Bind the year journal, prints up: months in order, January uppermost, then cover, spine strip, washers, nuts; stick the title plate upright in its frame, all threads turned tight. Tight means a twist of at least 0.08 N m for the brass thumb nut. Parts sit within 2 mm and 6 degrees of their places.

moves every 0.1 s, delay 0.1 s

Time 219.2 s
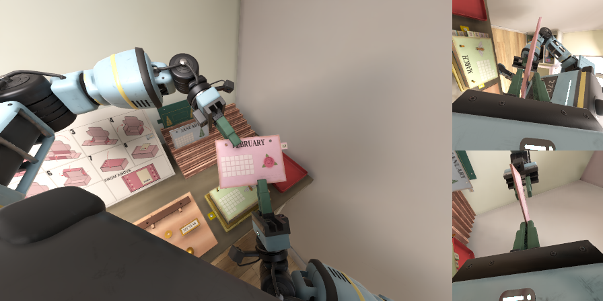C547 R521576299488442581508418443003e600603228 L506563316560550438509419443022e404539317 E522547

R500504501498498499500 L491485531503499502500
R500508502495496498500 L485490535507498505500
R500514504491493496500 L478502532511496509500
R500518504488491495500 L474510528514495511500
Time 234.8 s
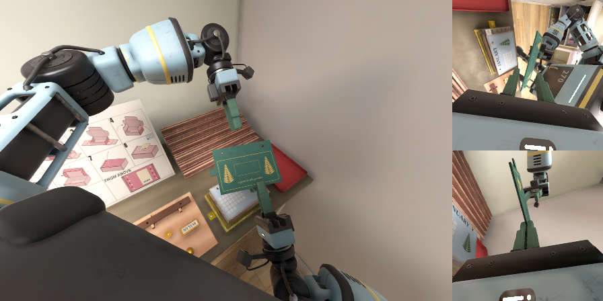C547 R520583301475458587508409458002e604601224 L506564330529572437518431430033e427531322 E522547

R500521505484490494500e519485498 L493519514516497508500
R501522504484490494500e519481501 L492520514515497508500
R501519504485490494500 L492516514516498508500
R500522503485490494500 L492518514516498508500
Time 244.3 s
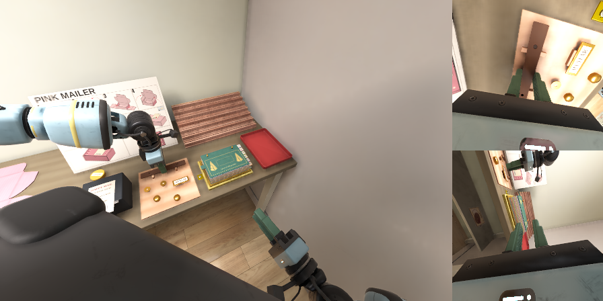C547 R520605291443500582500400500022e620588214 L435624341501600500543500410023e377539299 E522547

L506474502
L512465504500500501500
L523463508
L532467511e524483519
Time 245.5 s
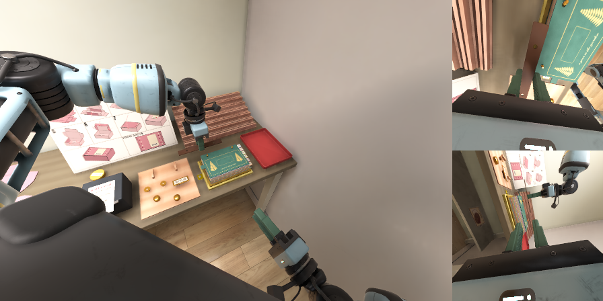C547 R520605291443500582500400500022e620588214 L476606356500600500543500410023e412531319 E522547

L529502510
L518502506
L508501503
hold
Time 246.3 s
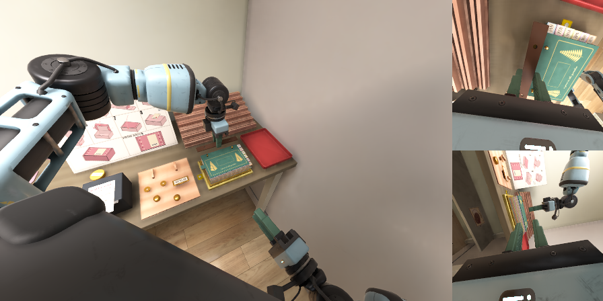C547 R520605291443500582500400500022e620588214 L490607361500600500542500409023e426533323 E522547

hold
L502501495
L505503489500499500500
L506503486
L506503487
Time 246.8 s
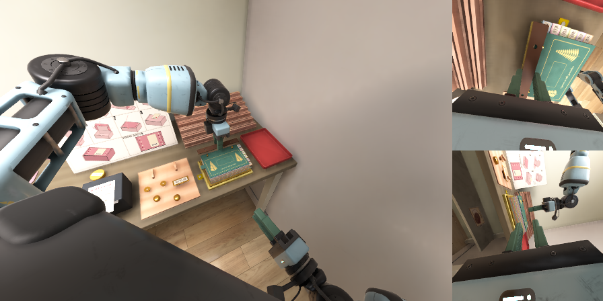C547 R520605291443500582500400500022e620588214 L491608358500600500543500410023e426533323 E522547

L504504492
L501505497
L500504500
L500504501
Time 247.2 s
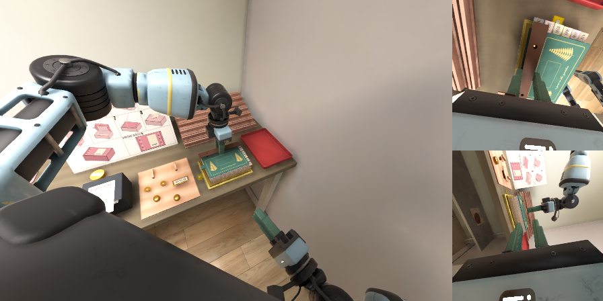C547 R520605291443500582500400500022e620588214 L493609355500600500543500410023e426533323 E522547

L500504500
L500504500
hold
L500501500
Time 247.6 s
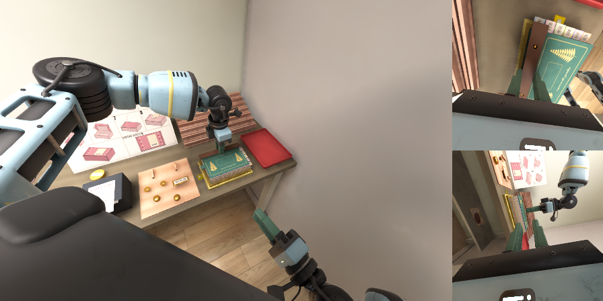C547 R520605291443500582500400500022e620588214 L493611355500600500543500410023e426534323 E522547

hold
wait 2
L500503500
L500505500500500500510
L500504500500500500509
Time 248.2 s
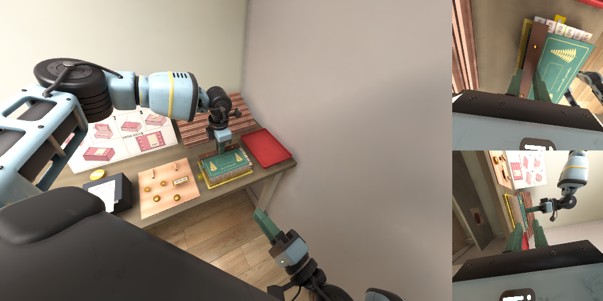C547 R520605291443500582500400500022e620588214 L493612355500600500543500410023e426535323 E522547

hold
hold
L500499500
L500493500e499493499
L498486499
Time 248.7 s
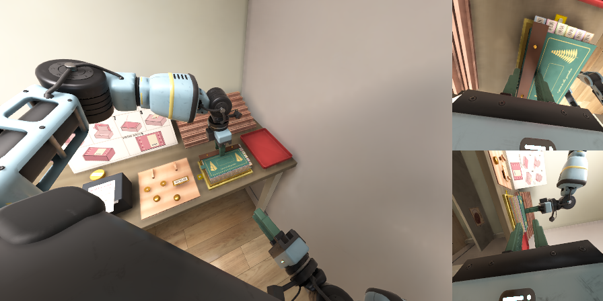C547 R520605291443500582500400500022e620588214 L493612355500600500543500410032e426535323 E522547

L490479494500500500497
L479476489
L467483482
L457494476
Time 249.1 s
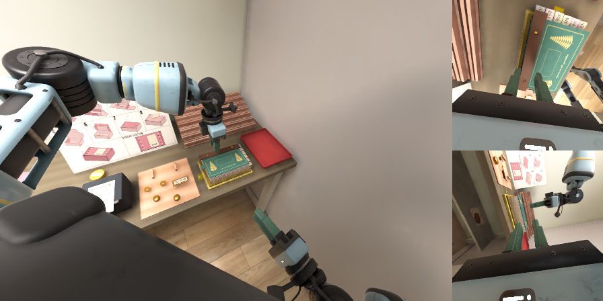C547 R520605291443500582500400500022e620588214 L486603351500600500543500410029e420530321 E522547

L453500474
L452500473500500500500e451499479
L453500473e453500476
L453501473e452505472
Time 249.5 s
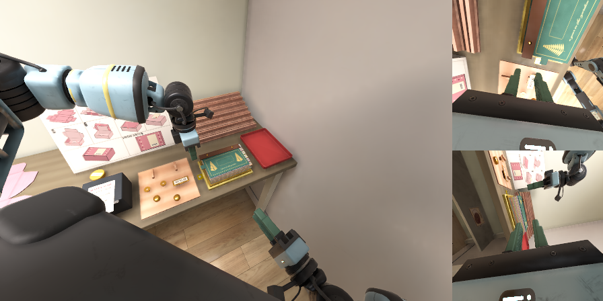C547 R520605291443500582500400500022e620588214 L466603340500600501543501410029e399529314 E522547

L454507475e454512470
L457515477e460516470
L464526480e470516475
L473531485e480514481
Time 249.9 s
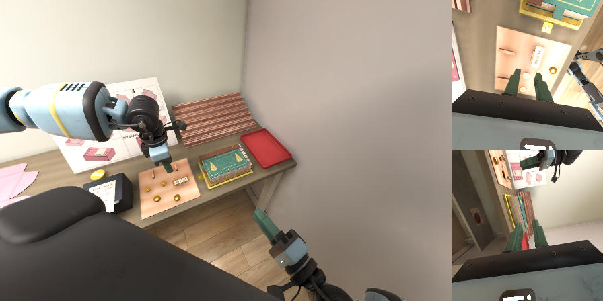C547 R520605291443501582500400500022e620588214 L447608329500600500543500410029e380534301 E522547

L483526490
L490517494
L496508498
L499503500
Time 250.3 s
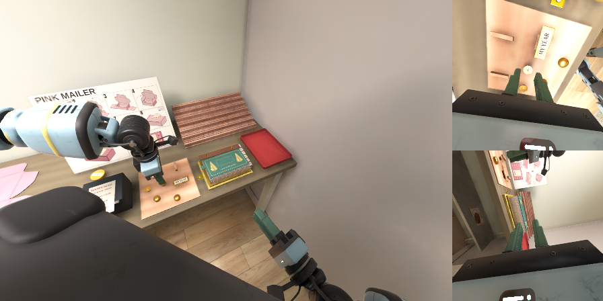C547 R520605291443500582500400500022e620588214 L440618325500600500543500410029e374538295 E522547

L500500500
hold
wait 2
L500508499
L500515499e500507501
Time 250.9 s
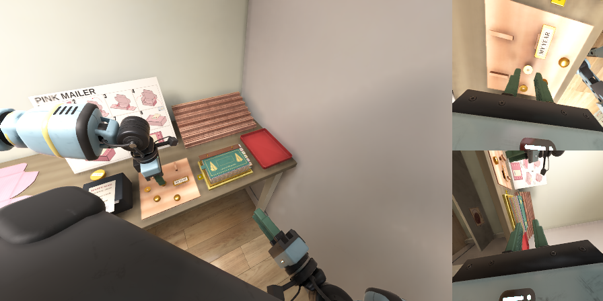C547 R520605291443500582500400500022e620588214 L440618325500600500543500410029e373539295 E522547

L499517499
L500513500
L500507500
L500503499
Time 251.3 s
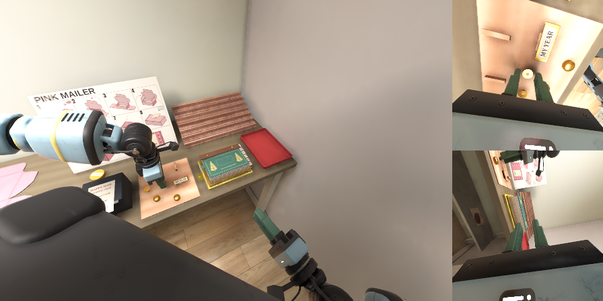C547 R520605291443500582500400500022e620588214 L440624324500600500543500410029e374541296 E522547

L500501499500501499500
L500500500
L500500500500500500500
hold
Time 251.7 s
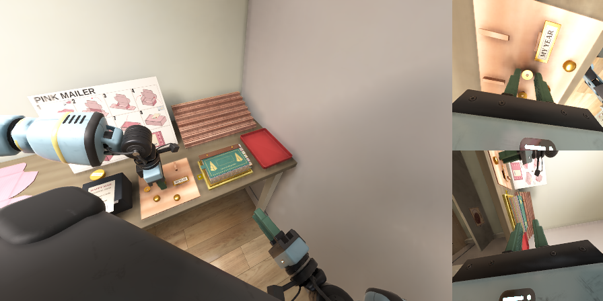C547 R520605291443500582500400500022e620588214 L440625324500600500542500409029e374541296 E522547

hold
L500500500500500500471
hold
hold
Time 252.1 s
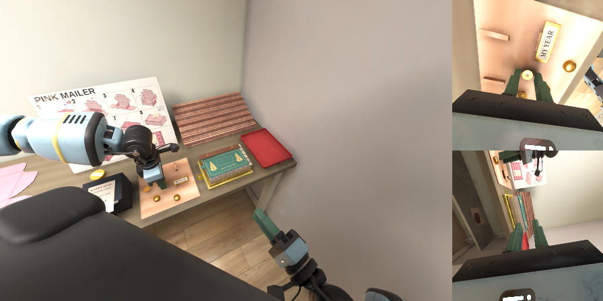C547 R520605291443500582500400500022e620588214 L440625324500600500542500409027e374541296 E522547

hold
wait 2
L500493500
L501485501
L506474504
